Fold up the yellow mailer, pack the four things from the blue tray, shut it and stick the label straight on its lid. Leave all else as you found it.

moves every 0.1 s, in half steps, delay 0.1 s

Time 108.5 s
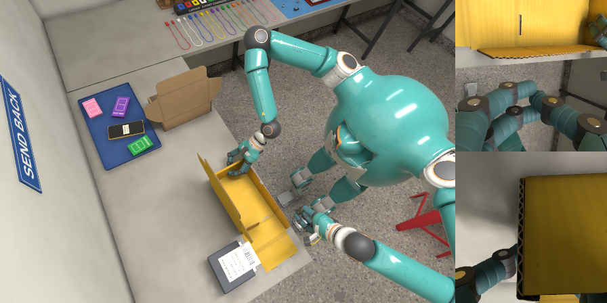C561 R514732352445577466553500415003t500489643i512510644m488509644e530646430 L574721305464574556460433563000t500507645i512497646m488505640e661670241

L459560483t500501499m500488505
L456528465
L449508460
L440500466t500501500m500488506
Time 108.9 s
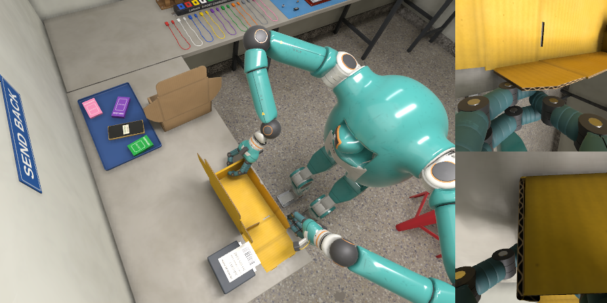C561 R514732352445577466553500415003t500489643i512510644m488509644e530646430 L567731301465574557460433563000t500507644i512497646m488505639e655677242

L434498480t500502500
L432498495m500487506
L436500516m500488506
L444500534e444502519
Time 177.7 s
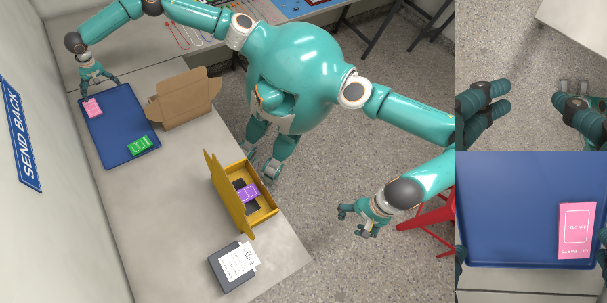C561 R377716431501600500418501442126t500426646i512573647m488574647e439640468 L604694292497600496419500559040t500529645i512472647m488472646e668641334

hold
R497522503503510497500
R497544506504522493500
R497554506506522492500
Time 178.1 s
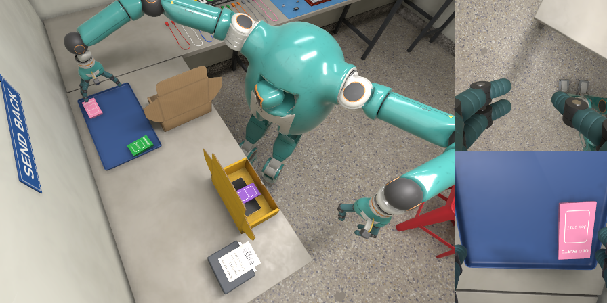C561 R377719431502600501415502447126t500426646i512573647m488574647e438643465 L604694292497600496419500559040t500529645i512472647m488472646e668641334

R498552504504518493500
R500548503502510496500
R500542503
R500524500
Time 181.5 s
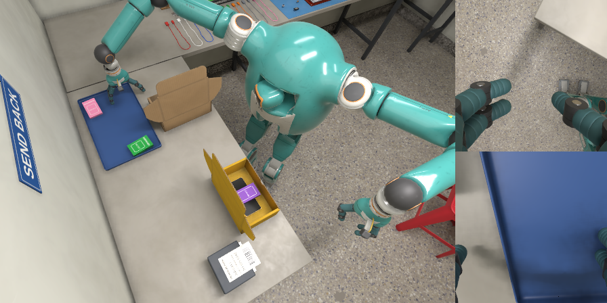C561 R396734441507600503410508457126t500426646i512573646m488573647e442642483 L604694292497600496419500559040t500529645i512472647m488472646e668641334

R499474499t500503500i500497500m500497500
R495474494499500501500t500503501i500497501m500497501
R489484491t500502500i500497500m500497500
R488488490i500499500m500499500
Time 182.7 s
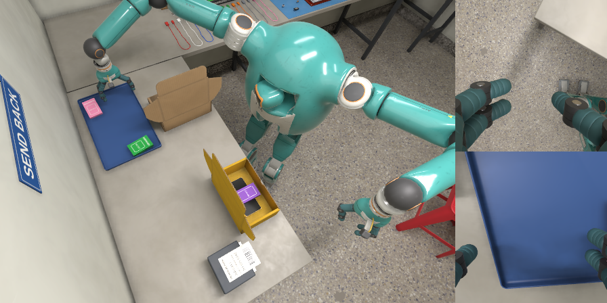C561 R390724436504600502410504456107t500437646i512561646m488562647e441641480 L604694292497600496419500559040t500529645i512472647m488472646e668641334

R488488490t500506500i500494500m500495500
R488488490t500507500i500494500m500495500
R488488490499500501500i500494500m500495500
R488488490t500506500i500494500m500495500
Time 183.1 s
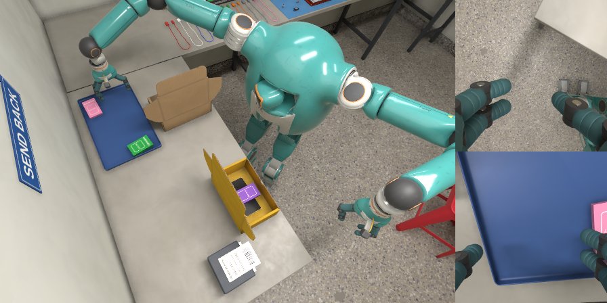C561 R387721434503600501410503456094t500444646i512554646m488556647e441641478 L604694292497600496419500559040t500529645i512472647m488472646e668641334

R488488490499500501500i500494500m500495500
R488488490500500503500t500506500i500495500m500495500
R488488490500500503500t500504500i500494500m500495500
R488488490t500502500m500495500
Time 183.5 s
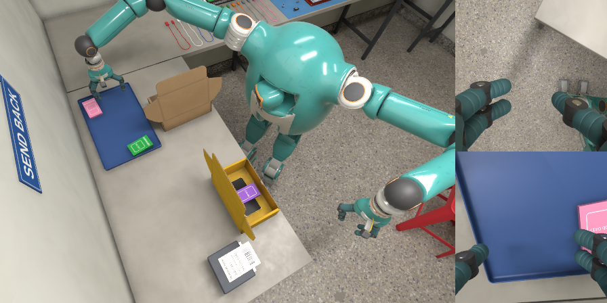C561 R384718431501600501410501456082t500450646i512548646m488550647e440641475 L604694292497600496419500559040t500529645i512472647m488472646e668641334

R488488490499500501500t500504500i500494500m500495500
R488488490t500502500m500495500
R489488488t500502500m500495500
R493494493t500502500m500496500
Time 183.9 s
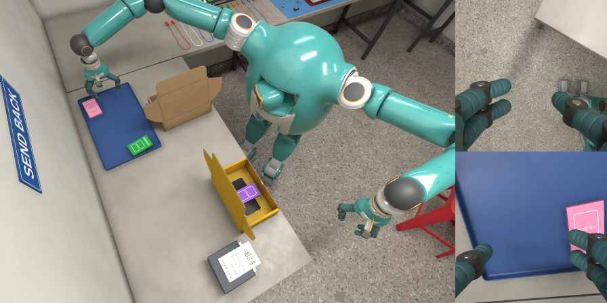C561 R382716429501600500410501456074t500453646i512543646m488545647e440641472 L604694292497600496419500559040t500529645i512472647m488472646e668641334

Rt500503500m500497500
Rt500504500
Rt500501500i500498500m500498500
Rt500502500i500497500m500497500
Rt500486500i500513501m500513501
Rt500461493i500542494m500542494
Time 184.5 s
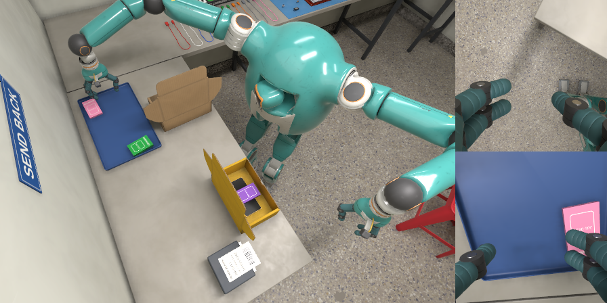C561 R381716429501600500410500456068t500456646i512541646m488541647e440641472 L604694292497600496419500559040t500529645i512472647m488472646e668641334

Rt500447482i500550488m500551487
Rt500458481i500538487m500538487
Rt500476485i500523487m500523487
Ri500514491m500514491
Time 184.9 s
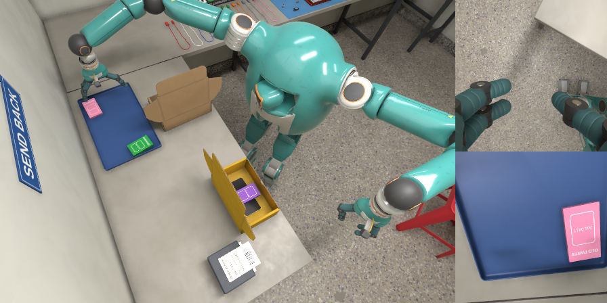C561 R381716429501600500410501456126t500408633i512590637m488591637e440641472 L604694292497600496419500559040t500529645i512472647m488472646e668641334

Ri500510493m500510493
hold
hold
R497530511501500499500t500503503i500495503m500496503
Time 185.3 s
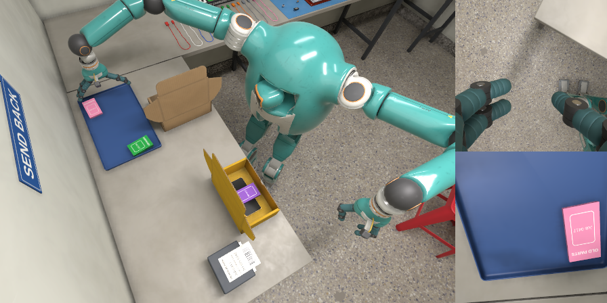C561 R381716429501600500410500456126t500398626i512601630m488602629e440641472 L604694292497600496419500559040t500529645i512472647m488472646e668641334

R494562522502500496500t500505504m500494503e495518489
R494572522502500496500t500505504i500494503m500495503
R495562515t500506505i500495503m500495503
R498552510501500499500m500496502
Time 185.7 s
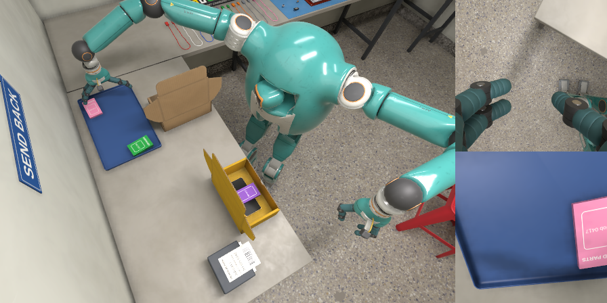C561 R380728433503600501410503457126t500403630i512594633m488596632e438646469 L604694292497600496419500559040t500529645i512472647m488472646e668641334

R500544506t500501501m500497502
R500526500t500501501m500497501
R500508500t500502502i500498501m500499501
Rt500501500i500501499m500501500
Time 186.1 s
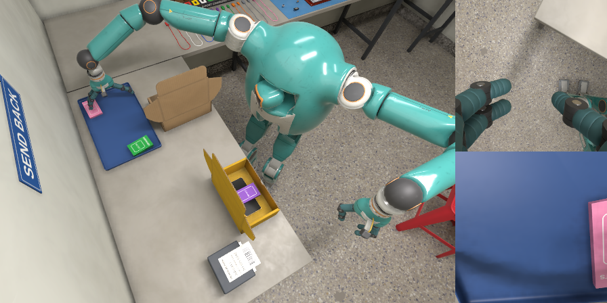C561 R380735433504600502410504457126t500406633i512592635m488592635e438649468 L604694292497600496419500559040t500529645i512472647m488472646e668641334

Rt500501501i500500499m500499500
Ri500501500m500499500
R500502500
R500504500
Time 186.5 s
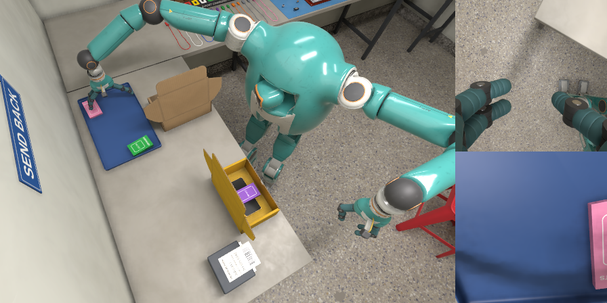C561 R380735434503600502410504457126t500407634i512593635m488592635e438649468 L604694292497600496419500559040t500529645i512472647m488472646e668641334

R500504500i500499500
R500504500
R500504500
R500504500
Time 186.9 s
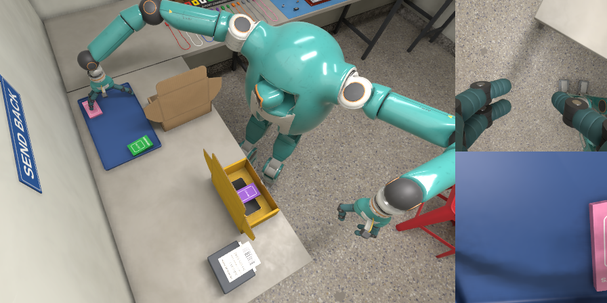C561 R380736434503600502410504457126t500407634i512592635m488592635e437649468 L604694292497600496419500559040t500529645i512472647m488472646e668641334

R500504500
R501506499
R506506503
R511504506
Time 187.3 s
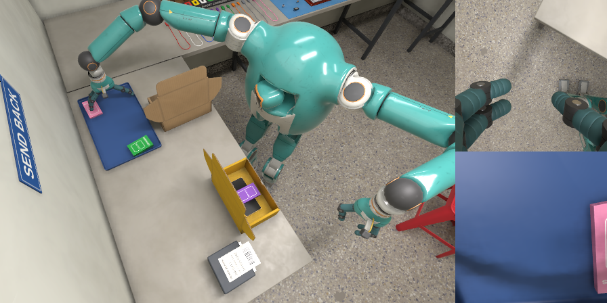C561 R381737434503600501410503457126t500407634i512592634m488592634e438649468 L604694292497600496419500559040t500529645i512472647m488472646e668641334

R518504508
R522502512
R528502515
R532502517i500499501
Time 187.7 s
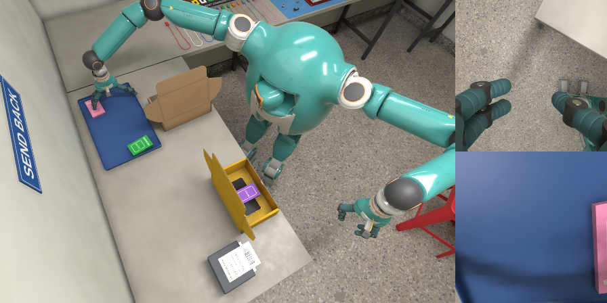C561 R385737436502600501410503457126t500407634i512593634m488592634e439647474 L604694292497600496419500559040t500529645i512472647m488472646e668641334

R533504515m500499501
R533504518
R533502518
R532502517i500497502
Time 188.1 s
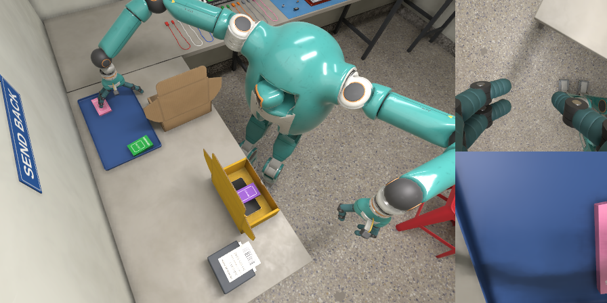C561 R392737439502600501410503456126t500407634i512594634m488594634e441644481 L604694292497600496419500559040t500529645i512472647m488472646e668641334

R531502515m500497502
R529502514i500496502
R525502512
R521504511i500496502m500497502
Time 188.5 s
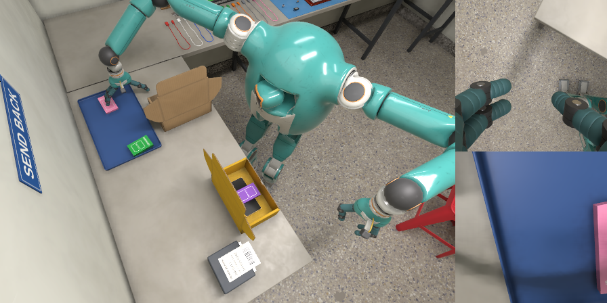C561 R398737442502600501410503457126t500407634i512593634m488593634e443643486 L604694292497600496419500559040t500529645i512472647m488472646e668641334

Ri500497502m500497502
Ri500497502m500496502
hold
hold
R501484501
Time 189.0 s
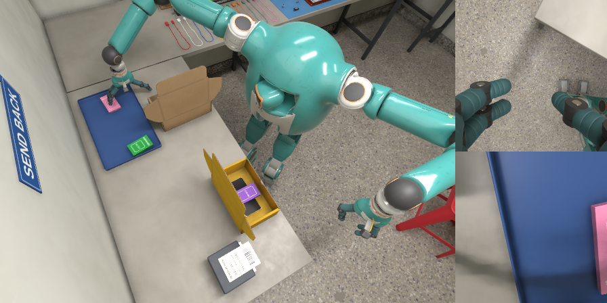C561 R399737442502600501410502457126t500407634i512593634m488592634e444642488 L604694292497600496419500559040t500529645i512472647m488472646e668641334

R501468501t500502501i500497502m500498502
R496466498t500505503i500497502m500498502
R496474496500498500500
R493482496t500499500i500501500m500499500
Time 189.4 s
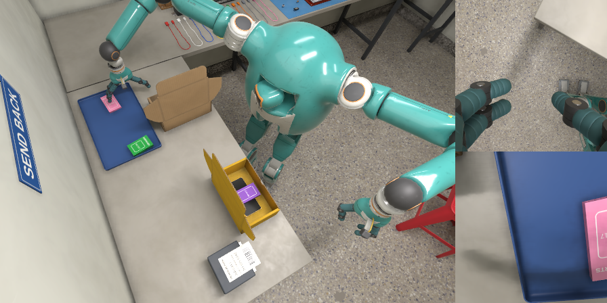C561 R399731442503600502410503456126t500411636i512589637m488589637e445641489 L604694292497600496419500559040t500529645i512472647m488472646e668641334

R492486494500498500500t500502501i500498501m500497501
R490490493i500498502m500497502
R492492491500498500500t500505504i500495504
R492492491500496500500t500502502m500498502
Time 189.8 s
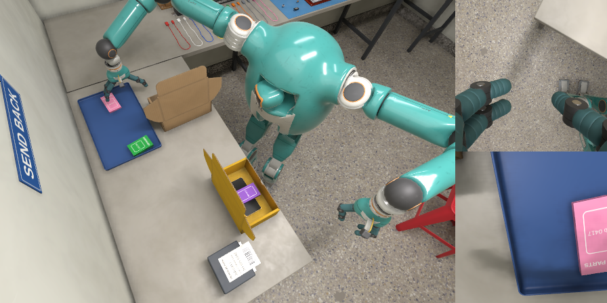C561 R397728441503600502411503455126t500413637i512587638m488587638e444641488 L604694292497600496419500559040t500529645i512472647m488472646e668641334

R490492493t500502502i500495503m500497502
R492494494500498500500t500505504i500494504m500497503
R492494494t500505503i500494503m500493505
R492494494499498501500t500506504i500495503m500496503
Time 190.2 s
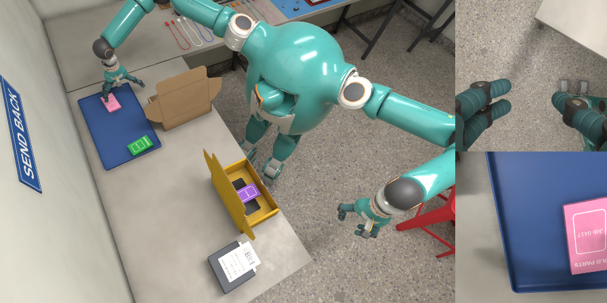C561 R395727439503600501412503453126t500417641i512581642m488583641e443641486 L604694292497600496419500559040t500529645i512472647m488472646e668641334

R492494494t500506503i500495503m500494503
R492492494500498500500m500494503
R492492494500496500500t500504502i500496503m500495503
R492492491i500495502
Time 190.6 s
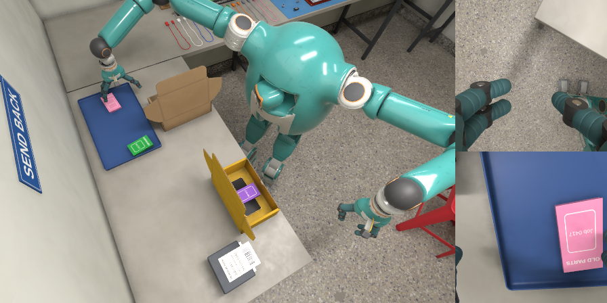C561 R393725438502600501413503451126t500423644i512577645m488577645e443641485 L604694292497600496419500559040t500529645i512472647m488472646e668641334

R492494491t500506501i500494501m500496501
R492494494500498500500t500503501i500494501m500495501
R492494494t500506500i500495500
R492492494501498501500i500495500m500494500
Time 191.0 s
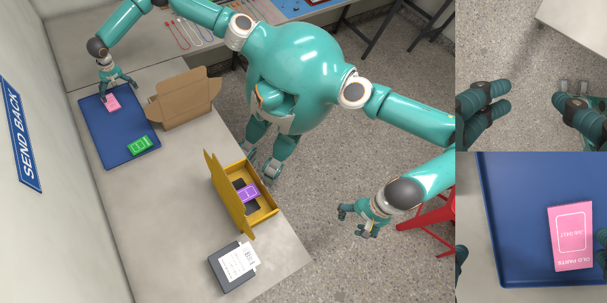C561 R392724436502600501413502450125t500428646i512569647m488571646e442641483 L604694292497600496419500559040t500529645i512472647m488472646e668641334

R492492494500498503500t500504500i500496500m500495500
R492492494499498501500t500503500i500496500m500495500
R490494493500498500500t500503500i500496500m500495500
R490494493500496500500t500503500i500496500m500495500
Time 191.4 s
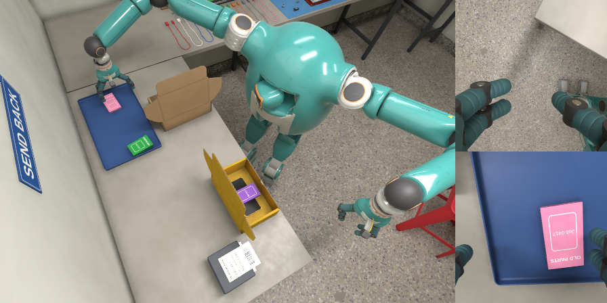C561 R390722435501600501414502449114t500433646i512564647m488565647e442641482 L604694292497600496419500559040t500529645i512472647m488472646e668641334

R492494494t500503500i500496500m500495500
R492492494500498500500t500503500i500496500m500495500
R493492493t500507500i500496500m500495500
R492492491499498501500t500503500i500496500m500495500
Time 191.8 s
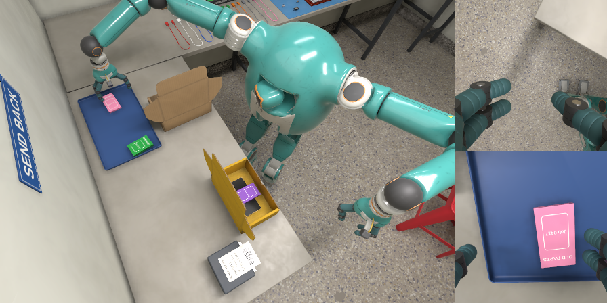C561 R388720434501600501415502447104t500438646i512559647m488558647e441641480 L604694292497600496419500559040t500529645i512472647m488472646e668641334

R490494493t500506500i500496500m500495500
R492494494500498500500t500502500i500496500m500496500
R492494494t500506500i500496500m500495500
R492492494500498500500t500502500i500496500m500495500
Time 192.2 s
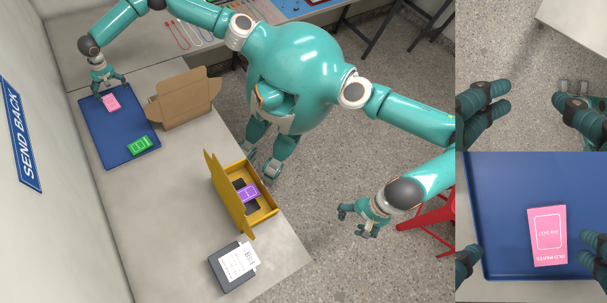C561 R386719432501600500416501446094t500443646i512554647m488553647e441642478 L604694292497600496419500559040t500529645i512472647m488472646e668641334

R492492494501496501500t500507500i500496500m500495500
R492492494t500503500i500496500m500496500
R490492493499498501500t500507500i500496500m500495500
R492492491t500502500i500496500
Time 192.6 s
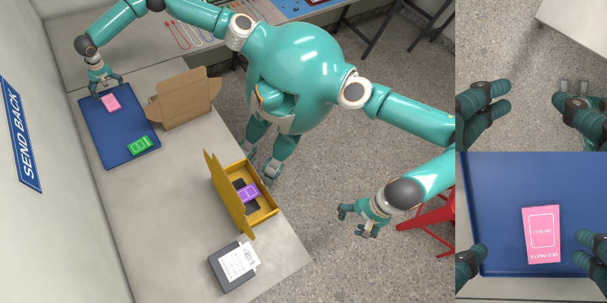C561 R384717431500600500417500444083t500448646i512550647m488548647e440642476 L604694292497600496419500559040t500529645i512472647m488472646e668641334

R493494493500498500500t500506500i500496500m500495500
R492494494t500502500i500495500m500495500
R492494494500498500500t500503500i500495500
R494496497t500502500i500496500m500498500
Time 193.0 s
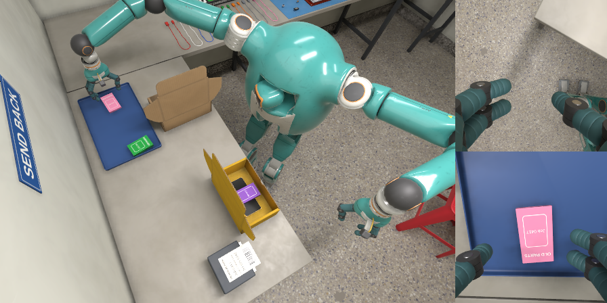C561 R382716429500600500418500443074t500452646i512545647m488543647e440642474 L604694292497600496419500559040t500529645i512472647m488472646e668641334

Rt500503500i500497500
R500500500t500503500
Rt500500499m500499500
R499506501t500502500m500501500
R490532510500496500500m500501500e497506491
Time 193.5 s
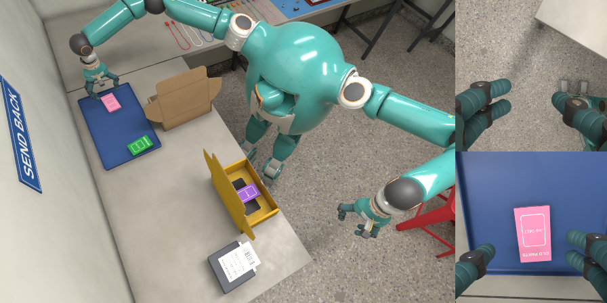C561 R382716429500600500418500443070t500455645i512542647m488542647e440642474 L604694292497600496419500559040t500529645i512472647m488472646e668641334

R484560518500494500500
R482570519500496500500
R487564515500496500500
R493554507
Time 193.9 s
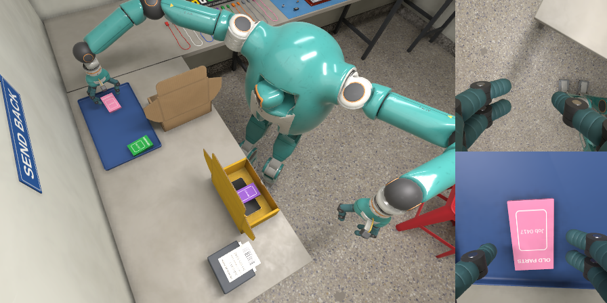C561 R379729433501600500420501440069t500457646i512542647m488543647e438647470 L604694292497600496419500559040t500529645i512472647m488472646e668641334

R497544503
R500526500
R500508500
hold
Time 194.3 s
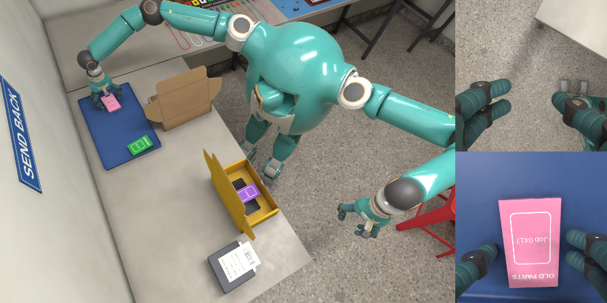C561 R378735433500600500420500440068t500457646i512542647m488543647e437650469 L604694292497600496419500559040t500529645i512472647m488472646e668641334

hold
R500500500
R500504500
R500508500
R500512500
R500500500i500501500
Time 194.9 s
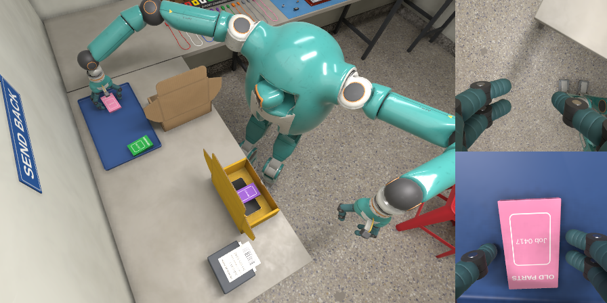C561 R378736433500600500420500440068t500457646i512542646m488543647e437650469 L604694292497600496419500559040t500529645i512472647m488472646e668641334

Rm500499500
R500500500
hold
hold
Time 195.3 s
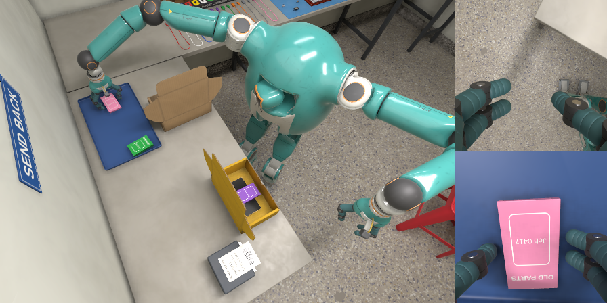C561 R378736433500600500420500440068t500457646i512542646m488542647e437650469 L604694292497600496419500559040t500529645i512472647m488472646e668641334

hold
Rt500508500i500492500m500492500
Rt500512500i500488500m500488500
Rt500512500i500488500m500488500
R500500500t500503499i500498500m500498500
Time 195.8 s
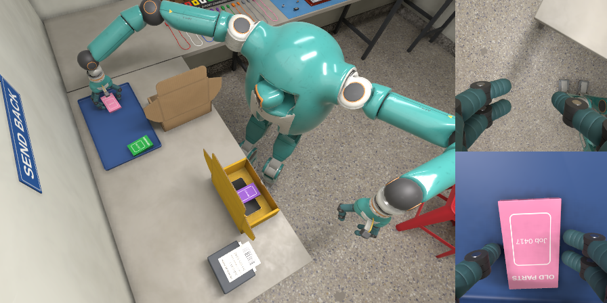C561 R378736433500600500420500440053t500464646i512535647m488535647e437650469 L604694292497600496419500559040t500529645i512472647m488472646e668641334

Rt500505498i500497499m500497499
hold
Rt500506499i500495499m500495499
hold
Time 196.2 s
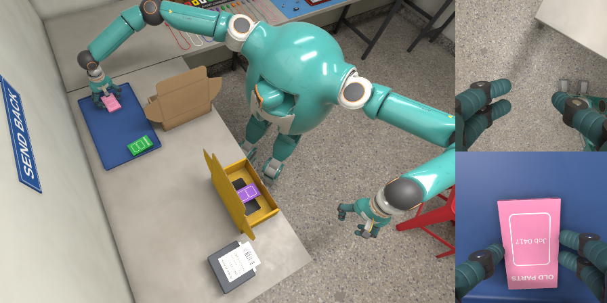C561 R378736433500600500420500440052t500465645i512534646m488534646e437650469 L604694292497600496419500559040t500529645i512472647m488472646e668641334

hold
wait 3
R502466496
R505432490500496500500
R516418474499490501500
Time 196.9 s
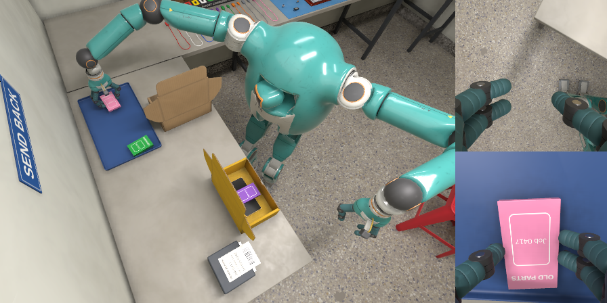C561 R379729432500600500421500439052t500465645i512534646m488534646e438647471 L603694292497600496419500559040t500529645i512472647m488472646e668641334

R528422454500484500500
R537430435500478500500
R543444421500476500500
R549454412500476500500e501476469
